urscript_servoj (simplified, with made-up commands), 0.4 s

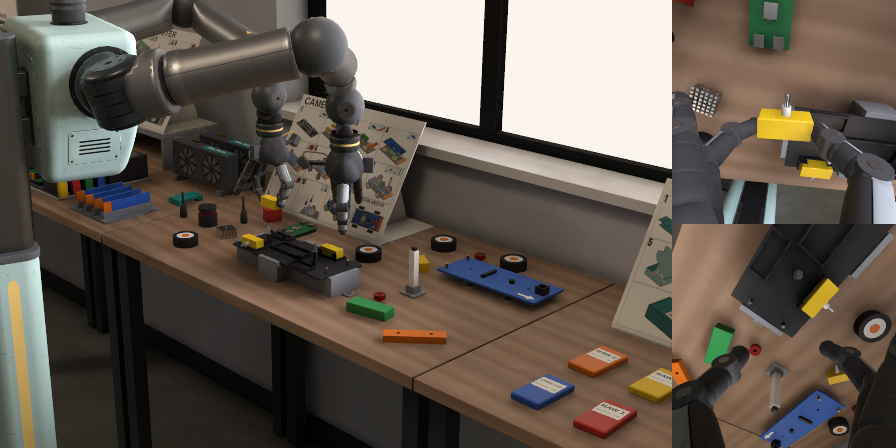R joints 109 36 -117 103 -71 11 98, 530 -201 928, 0 1 -100, 54 84 1, 67, tips 0 -43 144, 23 101 131, 0 42 146, -23 101 131. L joints 102 21 -112 103 -71 7 -80, 495 82 898, 0 2 -100, 31 -95 -1, 43, tips 0 32 144, 23 -88 141, 0 -29 146, -23 -88 141. Torso joints 725. Base. Camera -439 -1987 1623, 44 83 -33, 88 -47 0
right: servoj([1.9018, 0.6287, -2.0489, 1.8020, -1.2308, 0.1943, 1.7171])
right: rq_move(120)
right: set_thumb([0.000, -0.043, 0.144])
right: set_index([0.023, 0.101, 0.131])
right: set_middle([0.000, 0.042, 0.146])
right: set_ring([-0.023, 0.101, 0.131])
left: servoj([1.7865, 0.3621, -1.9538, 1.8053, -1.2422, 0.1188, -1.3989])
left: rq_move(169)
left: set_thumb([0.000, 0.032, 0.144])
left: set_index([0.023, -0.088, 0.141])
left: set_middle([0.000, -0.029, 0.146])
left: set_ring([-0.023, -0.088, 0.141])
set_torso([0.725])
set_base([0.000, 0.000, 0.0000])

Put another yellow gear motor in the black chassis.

right: servoj([1.9040, 0.6283, -2.0477, 1.8025, -1.2324, 0.1964, 1.7179])
right: rq_move(119)
right: set_index([0.023, 0.104, 0.128])
right: set_middle([0.000, 0.041, 0.146])
right: set_ring([-0.023, 0.104, 0.128])
left: servoj([1.7444, 0.1865, -1.9589, 1.7022, -1.2131, 0.1192, -1.3600])
left: rq_move(198)
left: set_thumb([0.000, -0.003, 0.131])
left: set_middle([0.000, 0.019, 0.120])
set_torso([0.723])
